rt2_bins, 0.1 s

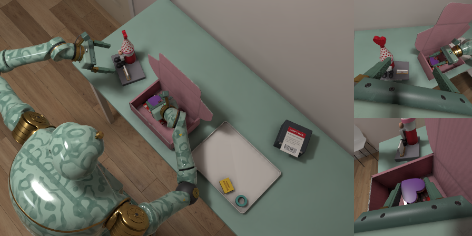R 547 86 60, 20 79 -58, 97 -25 -1, 57. L 507 289 235, 67 -47 -58, -58 -81 -1, 110. Base. Camera 122 -410 1439, 29 25 -93, 67 -75 1

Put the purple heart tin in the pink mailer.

0 128 129 124 128 128 128 129 128 128 128 128 128 128 0 128 128 128
